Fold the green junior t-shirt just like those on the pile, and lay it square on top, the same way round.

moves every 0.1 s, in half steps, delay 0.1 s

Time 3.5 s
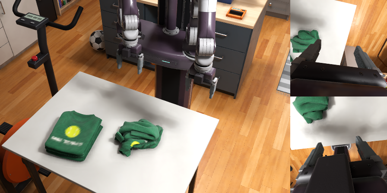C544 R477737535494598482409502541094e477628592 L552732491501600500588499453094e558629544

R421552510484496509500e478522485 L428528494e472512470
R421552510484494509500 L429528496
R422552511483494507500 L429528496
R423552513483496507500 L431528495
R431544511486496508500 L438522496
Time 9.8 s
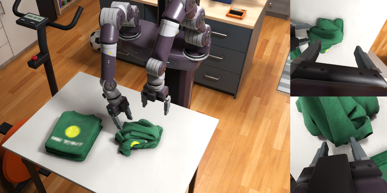C544 R473787495527594479439500421065e463670540 L507750486500600500588500453094e533642526

R506526499
R503512501
hold
hold
hold
hold
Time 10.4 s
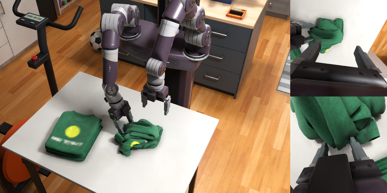C544 R475791495527594479438499421065e463675538 L507750486500600500588500453094e533642526

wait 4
R501500502500500500490
R501500502500500500490
R501498502500500500490
R499498503500500500490
R499498503500500500490
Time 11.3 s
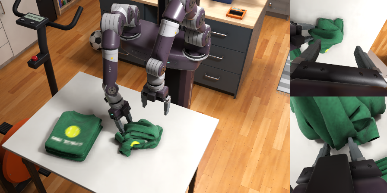C544 R475791494527594479438499421045e463675538 L507750486500600500588500453094e533642526

R501498502500500500490
R501498502500500500490
R501498502500500500490
R499498503499500498490
R499500503499500498490
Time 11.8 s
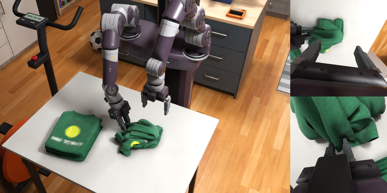C544 R475791494527594479438500421023e463675538 L507750486500600500588500453094e533642526

R499500503500500500490
R501498502500500500492
R501498502500500500493
R501498502
hold
